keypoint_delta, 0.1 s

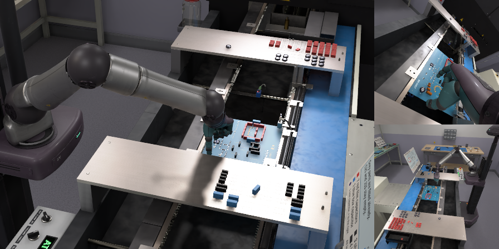R 91 961 1297, 1 100 -2, 27 1 96, 46, tips 15 6 125, 15 89 126, 6 44 74, -10 40 66, -22 39 60. Base. Camera 1196, 1 57 82, 100 -1 0

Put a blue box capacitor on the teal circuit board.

R500466491496501522504500483t500513500i500489500m500500500r500500500l500500500
